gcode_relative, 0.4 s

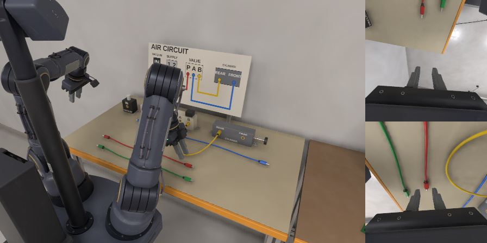R 379 -186 63, 0 -39 -92, 100 0 0, 28. L 321 329 236, 7 44 -90, -99 -5 -10, 28. Base. Camera -334 -563 728, 75 40 -53, 47 -89 -1

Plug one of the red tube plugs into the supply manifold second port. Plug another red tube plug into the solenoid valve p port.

T2 G91 G1 X0.1 Y7.1 Z-29.7 A-5.6 B0.9 C2.7 S28.4
